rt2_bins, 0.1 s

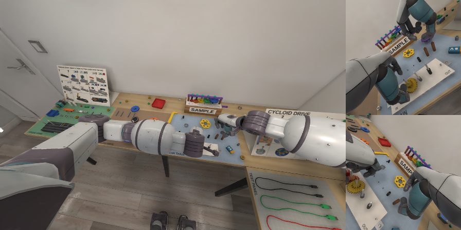R 543 -217 110, 0 -1 -100, 91 42 0, 10, tips 24 37 133, 26 80 135, 9 54 93. L 466 -70 70, 6 1 -100, -99 10 -5, 20, tips 24 -30 133, 25 -86 135, 9 -54 91. Base. Head 9 50. Camera 124 11 710, 64 10 -76, 15 -99 0

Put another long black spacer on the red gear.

0 130 136 120 128 128 133 234 128 128 128 128 128 128 128 128 128 135 136 135 128 129 120 214 128 128 128 128 128 128 128 128 129 128 128 128 128 128
